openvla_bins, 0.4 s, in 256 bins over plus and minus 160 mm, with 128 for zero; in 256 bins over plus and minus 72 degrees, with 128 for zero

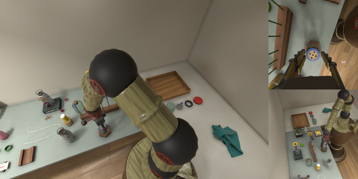R -223 257 856, -1 62 79, 60 63 -49, 63. Camera 938, 0 -62 -78

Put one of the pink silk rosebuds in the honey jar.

126 119 118 128 123 122 61
